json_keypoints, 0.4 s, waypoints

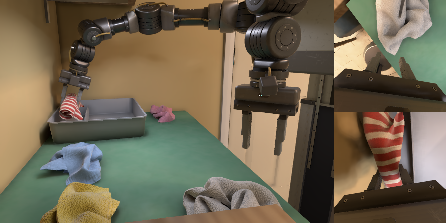R 662 -616 107, 30 -9 -95, -91 27 -31, 43. L 417 96 117, 0 1 -100, 41 -91 -1, 51. Base. Camera 825 392 301, -51 -83 -24, -85 52 0
{"right": {"points": [626.5, -605.7, 220.9, 691.1, -625.1, 116.7, 633.4, -607.9, 97.0]}, "left": {"points": [417.8, 95.4, 237.0, 431.8, 63.8, 116.8, 402.7, 128.4, 117.3]}, "base": [0.0, 0.0, 0.000]}

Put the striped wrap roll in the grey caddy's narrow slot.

{"right": {"points": [632.7, -608.1, 195.0, 691.9, -626.1, 87.8, 635.9, -609.4, 71.3]}, "left": {"points": [417.9, 95.5, 236.9, 431.9, 63.9, 116.7, 402.8, 128.4, 117.2]}, "base": [-0.1, 0.0, 0.000]}
